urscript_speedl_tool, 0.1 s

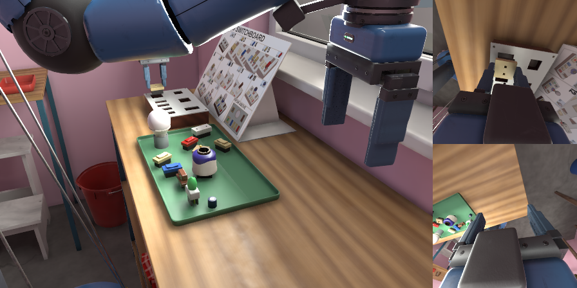R 156 177 362, 0 100 0, 17 0 -99, 94. L -213 366 1154, 0 100 -1, 94 1 34, 44. Base. Camera 457, -1 46 89, 100 2 0

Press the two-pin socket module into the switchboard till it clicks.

speedl(in_tool([0.000, 0.000, 0.000, 0.00, 0.00, 0.00]), a=5) # right
rq_move(0) # right
speedl(in_tool([0.006, 0.005, 0.014, 0.00, 0.00, 0.00]), a=5) # left
rq_move(164) # left
set_base([0.000, 0.000, 0.00])
